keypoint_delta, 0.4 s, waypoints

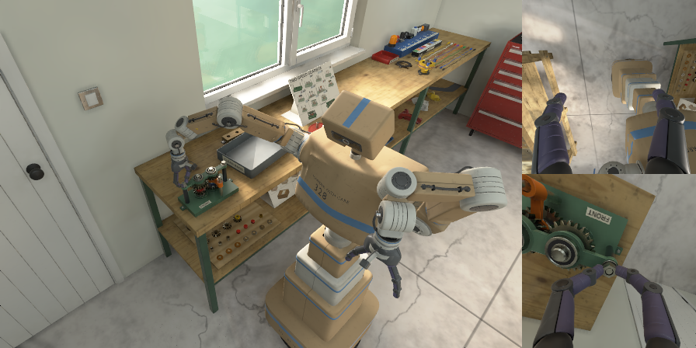R -340 1002 1072, 0 100 0, -49 0 -87, 13, tips 0 -15 145, 0 15 146. L 301 784 482, 0 100 0, -68 0 73, 126, tips 0 75 146, 0 -74 147. Base. Camera 1151, 0 66 75, 100 0 0

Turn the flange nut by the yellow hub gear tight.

R500500500505499507497499492t500495500i500504500 L500500500500500500500500500
